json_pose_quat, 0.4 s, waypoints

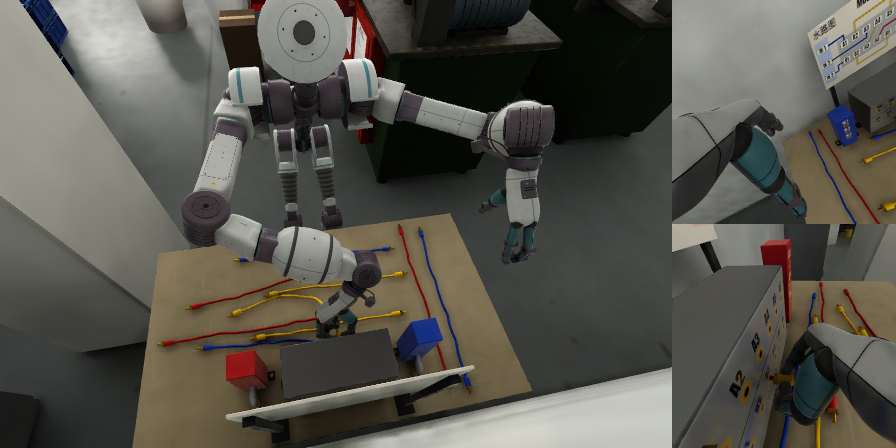R 830 -18 65, 54 9 -84, -9 -98 -17, 2, tips 23 39 134, 28 67 136, 9 55 79. L 736 384 416, 0 0 -100, -100 0 0, 119, tips 22 14 152, 30 -130 154, 6 -130 154. Base. Camera 1073 -98 1069, -54 13 -83, 19 98 3
{"right": {"position": [0.830, -0.018, 0.065], "rotation": [0.068, -0.956, 0.068, -0.276], "gripper": 0.002, "thumb": [0.023, 0.039, 0.134], "index": [0.028, 0.067, 0.136], "middle": [0.009, 0.055, 0.079]}, "left": {"position": [0.736, 0.384, 0.416], "rotation": [0.000, -0.707, 0.707, 0.000], "gripper": 0.119, "thumb": [0.022, 0.014, 0.152], "index": [0.030, -0.130, 0.154], "middle": [0.006, -0.130, 0.154]}, "base": [0.000, 0.000, 0.000]}

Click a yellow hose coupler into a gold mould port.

{"right": {"position": [0.845, -0.016, 0.068], "rotation": [0.067, -0.958, 0.067, -0.270], "gripper": 0.000, "thumb": [0.026, 0.061, 0.123], "index": [0.032, 0.047, 0.123]}, "left": {"position": [0.737, 0.384, 0.416]}}
